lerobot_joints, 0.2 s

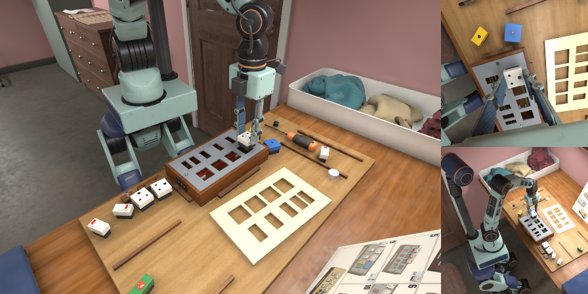R joints 7 16 34 121 -12 46 -62, 392 151 899, 0 0 -100, 99 10 0, 39. Torso joints 282. Base. Camera 802 -225 1278, -65 45 -61, 58 82 -1
{"j1.pos": 7.1, "j2.pos": 15.9, "j3.pos": 33.7, "j4.pos": 120.8, "j5.pos": -12.4, "j6.pos": 46.4, "j7.pos": -61.8, "grip.pos": 28, "t1.pos": 282.1, "forward.pos": 0.0, "left.pos": 0.0, "turn_left.pos": 0.0}

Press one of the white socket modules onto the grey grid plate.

{"j1.pos": 7.8, "j2.pos": 15.7, "j3.pos": 33.9, "j4.pos": 121.9, "j5.pos": -12.5, "j6.pos": 45.4, "j7.pos": -63.9, "grip.pos": 21, "t1.pos": 282.2, "forward.pos": -0.1, "left.pos": -0.2, "turn_left.pos": 0.0}
